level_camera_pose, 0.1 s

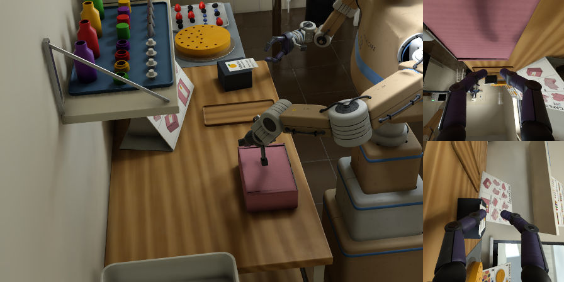R 154 1128 2107, -73 2 -68, -3 -100 0, 26, tips 0 -21 146, 0 21 147. L 72 1106 1502, -10 71 70, -99 0 -14, 22, tips 0 20 146, 0 -19 147. Base. Camera 1237, -3 59 81, 100 6 0
R538782777427502432497400500026t500500500i500500500 L518777625490571570401500486022t500500500i500500500 B500500500

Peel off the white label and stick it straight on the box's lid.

R539782777427502432497400500026 L518777625490571570401500486023t500501501 B500477500
